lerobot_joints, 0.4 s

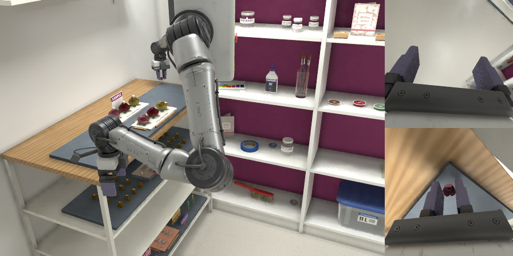R joints 24 75 -56 50 100 -57 -152, 322 -765 60, 0 0 -100, -87 -49 0, 23. L joints -22 44 1 132 42 -101 28, 267 363 112, 0 0 -100, 0 -100 0, 94. Torso joints 549. Base. Camera -79 1251 742, 10 -89 -45, -99 -10 -4
{"right_j1.pos": 24.3, "right_j2.pos": 75.1, "right_j3.pos": -56.4, "right_j4.pos": 50.1, "right_j5.pos": 99.9, "right_j6.pos": -57.3, "right_j7.pos": -152.0, "right_grip.pos": 24, "left_j1.pos": -21.7, "left_j2.pos": 44.2, "left_j3.pos": 1.3, "left_j4.pos": 132.4, "left_j5.pos": 41.9, "left_j6.pos": -100.8, "left_j7.pos": 27.8, "left_grip.pos": 100, "t1.pos": 549.4, "forward.pos": 0.0, "left.pos": 0.0, "turn_left.pos": 0.0}

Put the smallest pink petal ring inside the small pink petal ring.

{"right_j1.pos": 20.1, "right_j2.pos": 87.1, "right_j3.pos": -57.7, "right_j4.pos": 78.6, "right_j5.pos": 95.3, "right_j6.pos": -52.7, "right_j7.pos": -126.5, "right_grip.pos": 24, "left_j1.pos": -21.7, "left_j2.pos": 44.2, "left_j3.pos": 1.3, "left_j4.pos": 132.4, "left_j5.pos": 41.9, "left_j6.pos": -100.8, "left_j7.pos": 27.8, "left_grip.pos": 100, "t1.pos": 549.3, "forward.pos": -0.2, "left.pos": 0.0, "turn_left.pos": 0.0}
